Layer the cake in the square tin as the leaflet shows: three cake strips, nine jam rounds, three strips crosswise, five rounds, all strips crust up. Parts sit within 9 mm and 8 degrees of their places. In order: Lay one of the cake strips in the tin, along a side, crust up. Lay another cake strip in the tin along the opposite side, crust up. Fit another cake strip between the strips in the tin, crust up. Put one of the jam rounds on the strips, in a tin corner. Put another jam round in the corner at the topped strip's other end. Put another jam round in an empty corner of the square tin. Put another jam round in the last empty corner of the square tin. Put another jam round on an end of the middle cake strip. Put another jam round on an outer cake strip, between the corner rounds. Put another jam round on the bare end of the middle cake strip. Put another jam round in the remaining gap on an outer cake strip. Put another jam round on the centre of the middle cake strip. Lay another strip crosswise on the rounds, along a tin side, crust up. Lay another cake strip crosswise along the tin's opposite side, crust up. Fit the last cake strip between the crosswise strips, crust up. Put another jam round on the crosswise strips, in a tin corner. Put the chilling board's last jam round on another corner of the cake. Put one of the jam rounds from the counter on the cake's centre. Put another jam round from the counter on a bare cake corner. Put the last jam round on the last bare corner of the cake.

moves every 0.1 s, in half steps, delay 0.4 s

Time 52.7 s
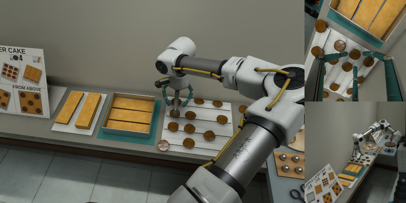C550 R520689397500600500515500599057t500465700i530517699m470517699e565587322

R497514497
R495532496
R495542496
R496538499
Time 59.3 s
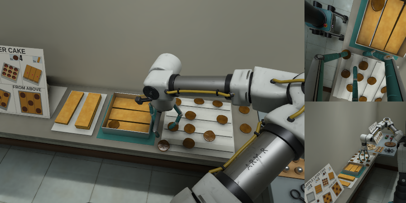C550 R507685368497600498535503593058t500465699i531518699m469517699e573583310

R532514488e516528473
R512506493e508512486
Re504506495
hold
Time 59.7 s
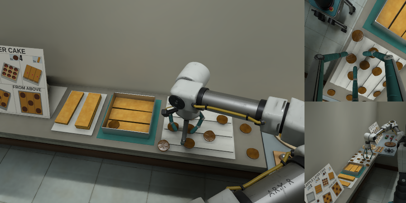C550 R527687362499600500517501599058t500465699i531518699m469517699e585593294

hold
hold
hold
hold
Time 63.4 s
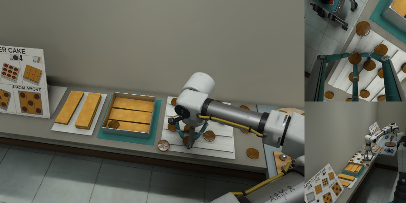C550 R530695361501600500514500599042t500472699i523513699m477513699e587600293

R413476530492460498500
R412480532494460498500
R411486531494462498500
R411492531494462500500
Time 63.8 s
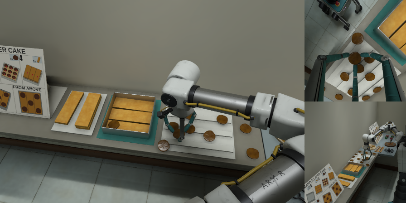C550 R519688365503600497496503600041t500472699i523513699m477513699e582595302

R411496531494462500500e430490572
R410498533494460500500
R413500530494460500500
R422508526494462500500
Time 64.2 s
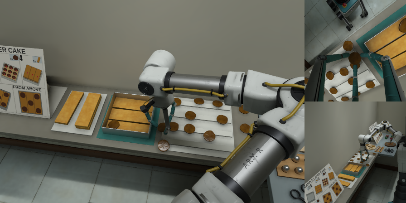C550 R504685371505600494471507596041t500472699i523513699m477513699e571590317

R446528516496474501500
R472550505
R493552496e495528511
R500542494t500502500i496499499m504497499e501520504
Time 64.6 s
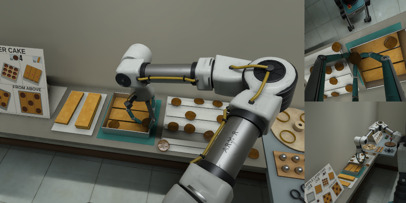C550 R488685377507599490449512585041t500472699i523513699m477513699e557589331

R499522496t500501500i499500500m501499500
R499508496t500499500i501500500m499500500
Rt500499500i502501500m499501500
Rt500498500i502501500m499501500
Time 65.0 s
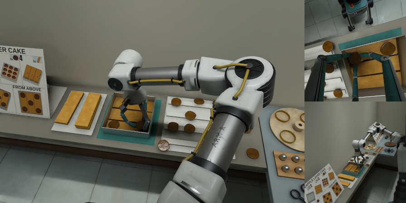C550 R483693378507599489442513580041t500472699i522513699m477513699e551593337

Rt500498500i502501500m498501500
Ri502501500m498502500
Ri502501500m498501500
hold
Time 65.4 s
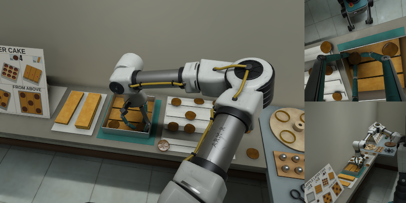C550 R483695378507599490442513580044t500471699i524514699m476514700e551594337

Rm499500500
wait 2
R496474501
R496450505500498500500t500497500i503501500m498502500
R511438507500490500500t500495500i505503500m496503500
R531446507499482502500
R558466508501470504500m498501500
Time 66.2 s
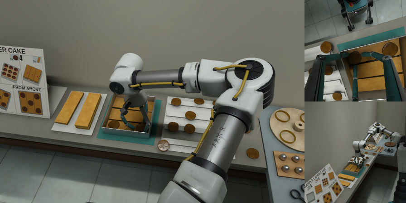C550 R483695378507599490442513580049t500469699i527515700m473515700e551594337

R579484507501462504500e555504457
R591494508500458506500e559508452
R593498509501456504500
R593498509501456504500
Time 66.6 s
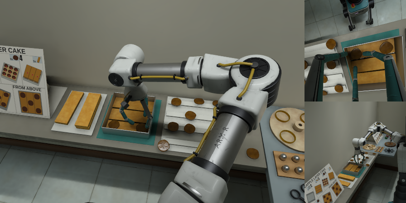C550 R485686379507599490438512577058t500464699i531518700m470518700e553591335

R592498506501456504500
R592498506501456504500
R593498509501456504500e545514450
R593498509501456502500e540512451
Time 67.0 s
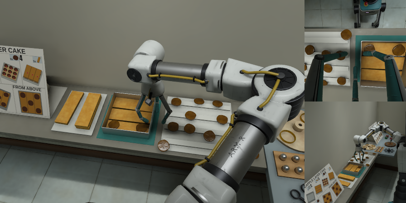C550 R501685381505600492420509559059t500464699i531518699m469518700e563592326

R593498509503456503500e535510454
R592498506503456503500
R593498509503456503500
R593498509501454502500
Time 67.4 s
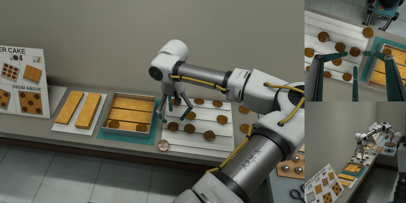C550 R518685383504600494407506535059t500464699i531518699m469518700e572595317

R591498508501454502500
R591496508503456503500
R593498509503456503500
R595506509504460501500e516512471
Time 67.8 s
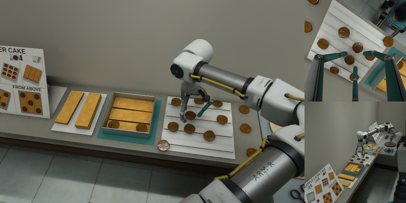C550 R535685385502600497400503508059t500464699i531518699m469518700e579597308

R591514508502464501500e512512478
R577520507502476499500e507512489
R561522504e503510497
R537514502e501506498
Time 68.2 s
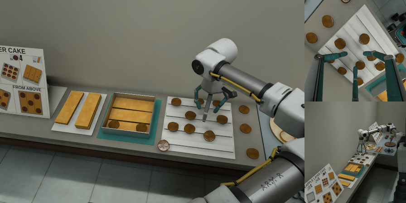C550 R552685387500600498402500480059t500464699i531518699m469518700e583600302

Re499504502
hold
hold
R496496499500500500500
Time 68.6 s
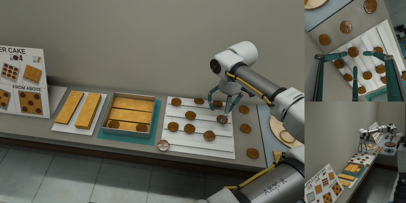C550 R567689388500600499407500464059t500464699i531518699m469518700e584602299

hold
R499498498
R499514498
R499530498
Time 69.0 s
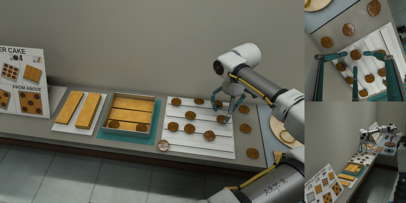C550 R569690389500600500407500464059t500464699i531518699m469518700e584602299

R499538498
R498536499
R498526499
R499516498t500503500i498499500m502498500
